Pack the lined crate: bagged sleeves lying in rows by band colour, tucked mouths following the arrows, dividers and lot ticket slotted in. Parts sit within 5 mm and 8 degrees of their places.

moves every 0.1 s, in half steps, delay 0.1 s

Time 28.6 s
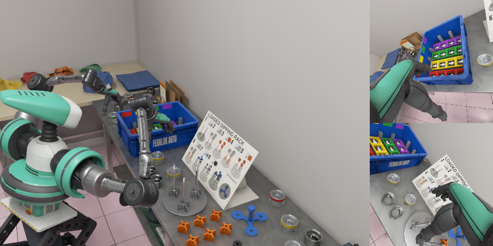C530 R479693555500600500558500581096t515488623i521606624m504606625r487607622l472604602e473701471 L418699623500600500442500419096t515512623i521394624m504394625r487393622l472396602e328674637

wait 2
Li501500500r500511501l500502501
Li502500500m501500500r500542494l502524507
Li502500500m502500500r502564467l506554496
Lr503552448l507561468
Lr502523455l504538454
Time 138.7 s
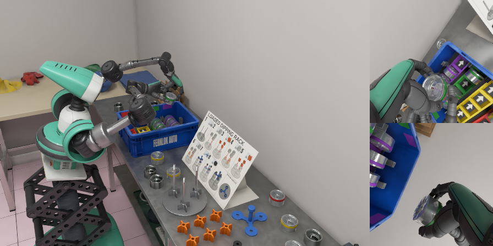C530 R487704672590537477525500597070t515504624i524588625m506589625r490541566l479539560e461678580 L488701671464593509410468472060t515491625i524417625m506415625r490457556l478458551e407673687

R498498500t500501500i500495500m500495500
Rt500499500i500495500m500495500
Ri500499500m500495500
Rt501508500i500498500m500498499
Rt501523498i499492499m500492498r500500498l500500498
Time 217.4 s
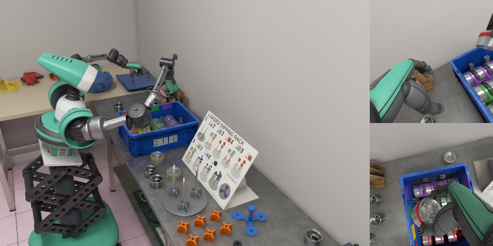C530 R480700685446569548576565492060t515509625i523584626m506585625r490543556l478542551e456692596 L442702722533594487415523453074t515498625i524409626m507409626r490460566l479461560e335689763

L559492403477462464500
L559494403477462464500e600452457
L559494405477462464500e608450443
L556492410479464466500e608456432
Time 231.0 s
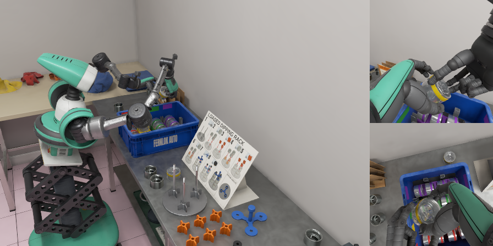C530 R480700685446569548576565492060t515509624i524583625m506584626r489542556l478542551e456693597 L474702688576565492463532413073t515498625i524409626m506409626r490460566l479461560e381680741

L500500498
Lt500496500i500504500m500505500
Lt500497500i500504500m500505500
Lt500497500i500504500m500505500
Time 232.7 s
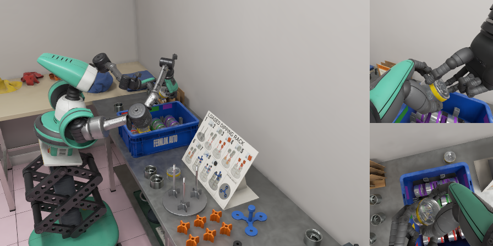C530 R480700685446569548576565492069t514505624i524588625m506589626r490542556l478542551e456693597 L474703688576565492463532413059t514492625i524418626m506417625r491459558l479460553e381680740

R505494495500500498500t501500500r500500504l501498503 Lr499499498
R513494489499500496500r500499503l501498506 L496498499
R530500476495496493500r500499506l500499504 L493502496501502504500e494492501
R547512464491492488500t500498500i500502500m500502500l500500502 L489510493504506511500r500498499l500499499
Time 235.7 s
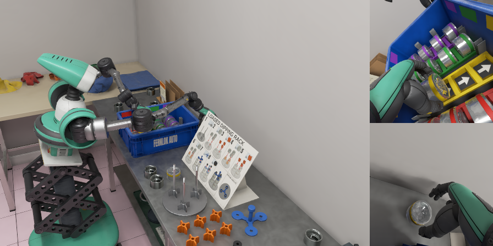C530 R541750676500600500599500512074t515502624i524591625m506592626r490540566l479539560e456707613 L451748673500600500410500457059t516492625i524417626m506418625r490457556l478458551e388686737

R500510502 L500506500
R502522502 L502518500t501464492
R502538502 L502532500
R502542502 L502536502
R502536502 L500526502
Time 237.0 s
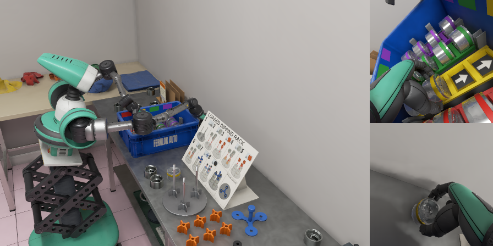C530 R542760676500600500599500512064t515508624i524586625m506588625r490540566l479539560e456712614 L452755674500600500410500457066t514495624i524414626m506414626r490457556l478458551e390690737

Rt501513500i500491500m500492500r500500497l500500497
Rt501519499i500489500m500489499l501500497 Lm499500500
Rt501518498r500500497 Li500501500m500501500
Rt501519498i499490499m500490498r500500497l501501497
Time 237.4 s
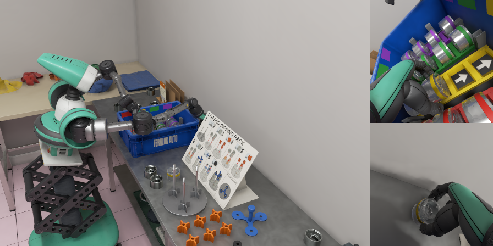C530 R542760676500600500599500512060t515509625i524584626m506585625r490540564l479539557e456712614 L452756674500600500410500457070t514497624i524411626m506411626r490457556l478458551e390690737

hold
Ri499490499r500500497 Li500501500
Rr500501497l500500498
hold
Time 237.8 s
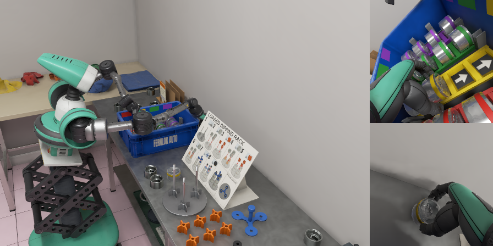C530 R542760676500600500599500512060t515509625i524584625m506585625r490540560l479540554e456712614 L452756674500600500410500457070t514497624i524412626m506412626r490457556l478458551e390690737

Rr500501497l500500498
hold
L498496500
R500488500r500501499l500501499 L498488500
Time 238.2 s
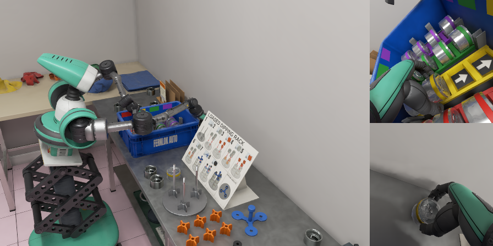C530 R542760676500600500599500512060t515509625i524584625m506585625r490541557l479540552e456712614 L452756674500600500410500457070t514497624i524413626m506412626r490457556l478458551e390690737

R498474500 L500476500498500500500
R498446500502500500500 L501456504497496495500r500501502l500501501e487480503
R497420497502502502500 L503434507495492487500t500502500i500496500m500496500r500504504l500501503e477470509
R493390494502502502500 L505414513491486477500r500501505l500501503e471468512
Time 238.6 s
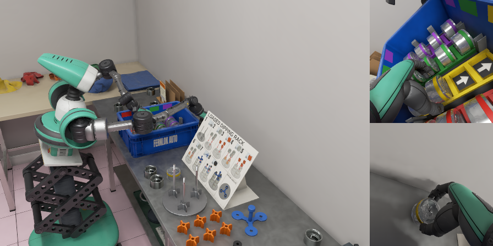C530 R542753676500600501599500512060t516509625i524584625m506585625r490542557l478541551e456708614 L452749674502600499411501455070t514497624i524413626m506412626r490457557l478459552e387686738

R489378495503502505500 L510404519487480468500t501501500r500501503l501502506
R485376494503504507500 L513402524484474461500r500499505l500500503
R476382497504506509500 L513406524483472457500t500499500l500499503
R455402498507508514500 L511412523483470457500t500499500l500500502e473480512
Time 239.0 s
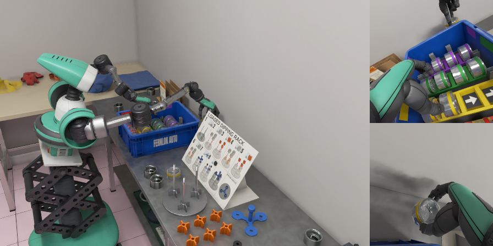C530 R539729676496600503599504509060t516509625i524583625m506585625r490542557l478541551e453697619 L456729678527596491421516441075t515499624i524409626m506409626r490459562l478460557e380681743

R434426503512510519500 L510418521483470457500r500500502l500500501e479478503
R408454506517514526500e511478445 L514420520483470457500l501500501e484480500
R390474507517516533500e513488433 L520420521483472457500l501500501
R379484509519518535500 L526422520485474460500r500501501
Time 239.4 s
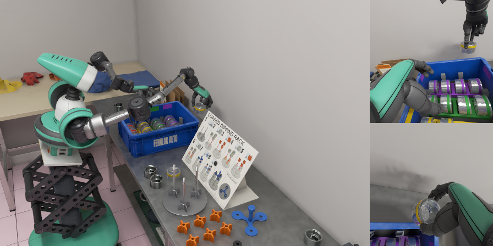C530 R527716677484598512599516504060t515509625i524584625m506585625r490542556l478541551e454693613 L459714682553584488440528425074t515498624i524409626m506408626r490459565l478460558e377678743

R376486512521518536500 L527426518487476466500l500501501
R378480511521518536500 L520444513491482475500
R385472510520518537500 L513466507495490485500
R399458512520518537500 L505484503497496493500
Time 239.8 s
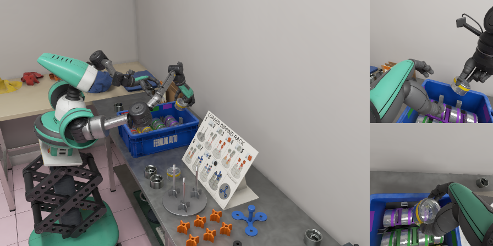C530 R501713681464589529592539495060t515509625i524584625m506585625r490542556l478541551e456694600 L465699686573567491460532414074t515498624i524409626m506408626r490460566l479461559e377676741

R415450513520518537500e499496485
R438450512516514530500
R459458507511510523500
R479474503507506514500
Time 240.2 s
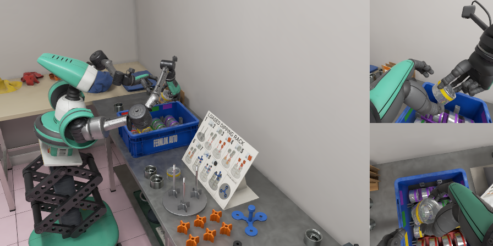C530 R483703684450574545580560492060t515510625i524584625m506585625r490542556l478541551e456694597 L466697686576565492463532413074t515498624i524409626m506408626r490460566l478461560e378676741

hold
hold
R500498500
hold
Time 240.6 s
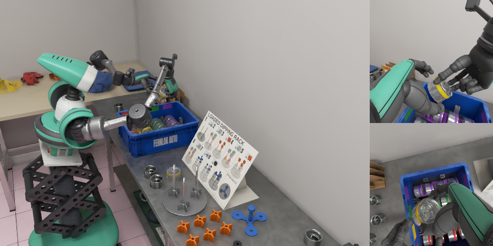C530 R480700685447569549576565491060t515510625i524584625m506585625r490542556l478541551e456693597 L466697686576565492463532413074t515498624i524409626m506408626r490460566l478461560e378676741

hold
hold
L498500500
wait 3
L507506504e500498498
L517512508e505502497
L529520509500500498500e511508496
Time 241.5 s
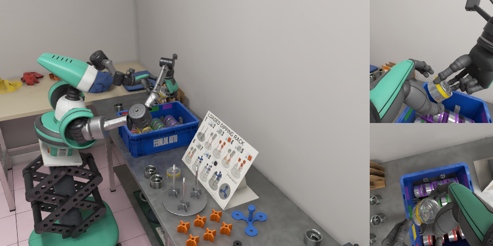C530 R480700685446569548576565491060t515510625i524584625m506585625r490542556l478541551e456693597 L467697686576565492463532413074t515498624i524409626m506408626r490460566l478461560e378676741

L535524508
L528522504
Rt503519498i498490499r499501499l500501500 L516512500t500497500i500502500m500503500
L506506499t500495500i500504500m500505500
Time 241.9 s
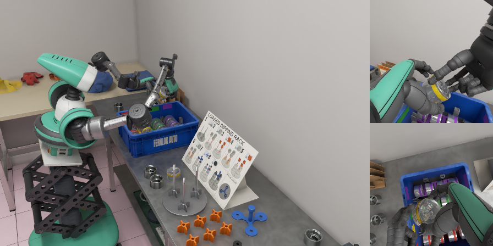C530 R480700685446569548576565491060t515510625i524584625m506585625r490542556l478541551e456693597 L474702688576565492463532413074t515498624i524409626m506409626r490460566l478461560e381679740

Lt500495500i500504500
Lt500495500i500505500m500505500
Lt500496500i500505500m500505500
Lt500501500i500505500m500505500
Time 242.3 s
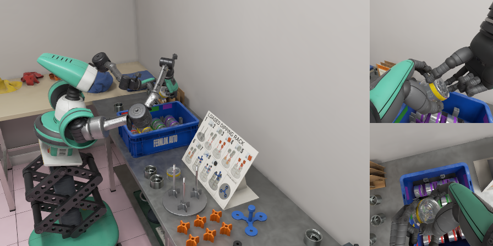C530 R480700685446569548576565491060t516510625i523584625m506585625r489543556l478542551e456693597 L474703688576564492463532413063t515493624i524414625m506414626r490460566l478461560e381679740

Lt500494500i499502500m500503499
Lt501479498i499508499m500508498r500500498l501500498
Lt502466495i499514499m500514497r500500497
Lt502464493i499516498m500516496l501500497
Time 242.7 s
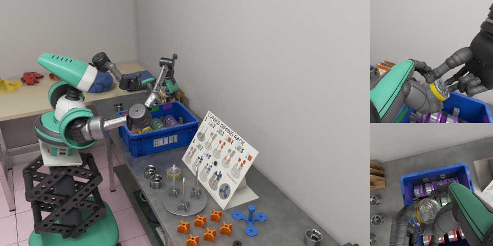C530 R480700685446569548576565492060t516510625i523584625m506585625r489543556l478542551e456693597 L474703688576564492463532413060t515491624i524416625m506416625r490460564l479461558e381679740

Rt500514499i499492500m501493499 L498498500t502463492i499519498m500519496r500500497
R498498500t500505500i500497500m500498500 Lr500500497l501500497
Rt500499500i500501500m500501500 Lr500500497
Ri500501500m500501500 Lt503464492r500500497l500500498
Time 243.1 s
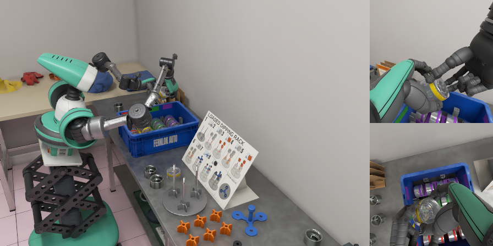C530 R480700685446569549576565491062t515509625i523585625m506586625r489543556l478542551e456693597 L474703688576565492463532413059t514490624i524416625m507416625r491460561l479461555e381679740

Rt500498500i500502500m500501500 Lr500500497l500500498
Rt500498500i500502500m500502500
Rt500496500i500503500m500503500 Lt504464492r499499498l500499498
Rm500503500
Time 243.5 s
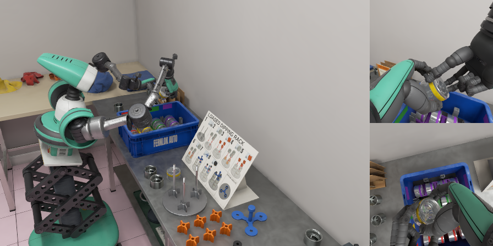C530 R480700685446569549576565492067t516506625i523588625m506589625r489543556l478542551e456693597 L474703688576565492463532413059t514491624i524416625m507416625r491460558l479460553e381679740

R500500498m500501500
R504496493m500499500r500498504l501498503 Lt505463492r500499499l500499499
R508494483498500498500r500499503l500499503
R513498462497500495500r501498507l501498505 L495504493501502504500
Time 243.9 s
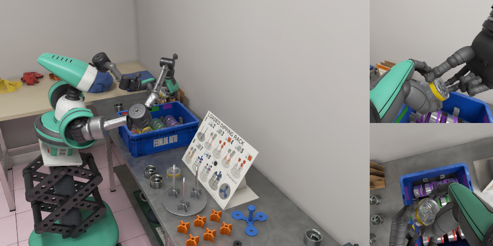C530 R481699684447570548576564491070t516504625i523589625m506590625r490541559l478541553e456693596 L474703688576565492463532413059t515491625i524416625m507416625r490459557l478459551e381679740

R518508440494500492500t500498500i500502500m500502500r500500504l500499503 L491514486504506509500m499518496r500498499l500499499
R517524416491498488500r500500504l500500502 L486534470508514520500
R517538399487498485500r500500502l500500502 L481550457512520529500e508498492
R515550391484498482500r500500502 L474566445516526537500e514498485
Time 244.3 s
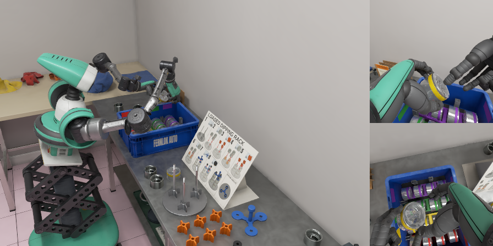C530 R484703670451575544580558489073t516503625i523591625m506591625r490541563l478540556e456695588 L472709684568572489454531417059t515491625i524416625m506416625r490457556l478458551e382679740

R511552388484498482500r500500502 L469574438517528541500e521502478
R511554388482498479500r500500502l501500502 L468580433517528543500e529506472
R511554390480498479500r500499501 L470578434517528543500
R511554390481498477500r500499501 L473574438518530545500
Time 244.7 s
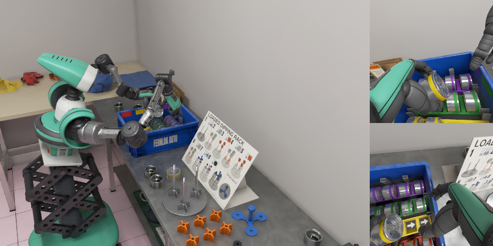C530 R487715647463586534588545483074t515502625i523591625m506591625r490541566l478540559e453701568 L465726671542590489431524432059t515491625i524416625m506416625r490457556l478458551e386680735

R509556389481498477500e453520411 L478570446517530543500
R509556389479498477500l500499500 L484562455515528540500
R509554389479498477500 L487554466514524536500
R511556390480500479500 L492542480510518527500
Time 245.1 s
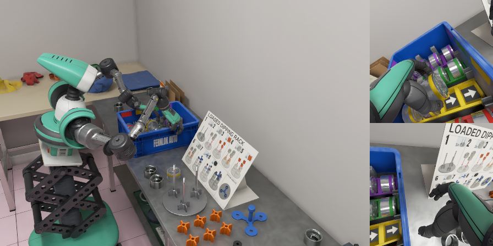C530 R490729620479596519595524478074t515502625i523591625m506591625r490540566l478539559e440707546 L459742660508600497412505452059t516491625i524416625m506416625r490457556l478458551e395684726

R513556390482500479500 L496532491507512516500
R513556390484498480500 L497518497
R513554390486498482500 L498506500502502502500e501496494
R513552400487500485500 L498500500500500500500
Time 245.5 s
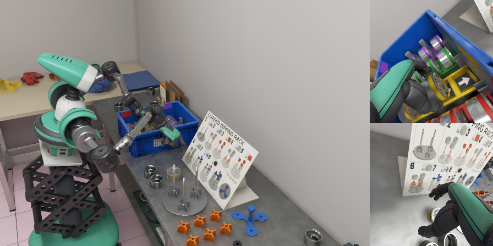C530 R493741596493600507597509477074t516502625i523591625m506591625r490540566l478539559e423711532 L458748659500600500410500457059t516491625i524416625m506416625r490457556l478458551e397686724

R511548416489500487500
R507538442492500492500
R506526466495500495500 Lt501463492
R504512484e491506496
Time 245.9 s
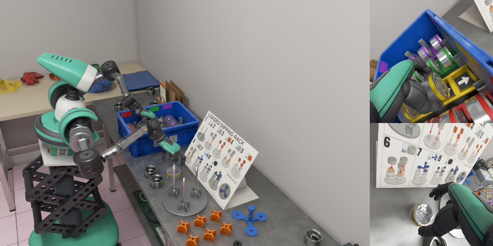C530 R494749583499600501597501477074t515502625i523591625m506591625r490540566l478539559e413711527 L458748659500600500410500457059t516491625i524416625m506416625r490457556l478458551e397686724

hold
R498498500
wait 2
L500496500
R500504500 L500502500
